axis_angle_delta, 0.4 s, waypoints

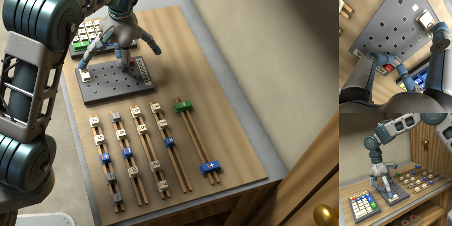R 428 408 57, 0 0 -100, -23 97 0, 14, tips 0 -17 157, 107 0 151, 0 16 157, -107 0 150. Camera 406 -336 865, 14 56 -82, 99 -10 10

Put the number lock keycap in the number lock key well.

position: 0.0 0.0 0.0; rotation: -0.63 0.40 0.66 0.5; gripper: 2.5; thumb: 0.0 -0.6 0.0; index: 0.2 0.0 -0.1; middle: 0.0 0.7 0.0; ring: -0.2 0.0 -0.1
